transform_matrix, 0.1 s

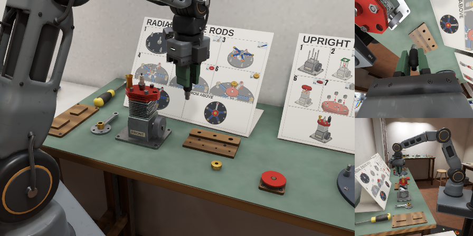R 514 95 182, 1 -1 -100, 100 2 1, 21. Base. Camera -5 -469 488, 57 66 -48, 76 -65 2
matrix: -0.018 1.000 0.007 0.514 1.000 0.018 -0.007 0.095 -0.007 0.007 -1.000 0.182; gripper: 0.021
base: 0.000 0.000 0.000

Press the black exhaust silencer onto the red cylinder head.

matrix: -0.026 1.000 0.000 0.479 1.000 0.026 0.003 0.131 0.003 0.000 -1.000 0.213; gripper: 0.000
